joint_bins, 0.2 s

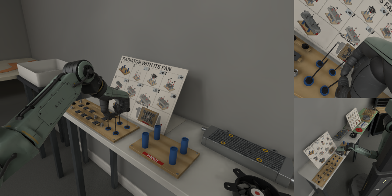R joints -75 -10 124 -16 -73 22, 228 416 81, 7 10 -99, 60 79 12, 0, tips 22 46 128, 25 65 130, 8 52 87, -13 48 77. Torso joints 735. Base. Camera 384 -228 445, -5 92 -39, 100 7 4

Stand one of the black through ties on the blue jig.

128 128 128 128 128 128 0 128 129 128 128 126 128 128 129 126 128 128 127 128 128 128 128
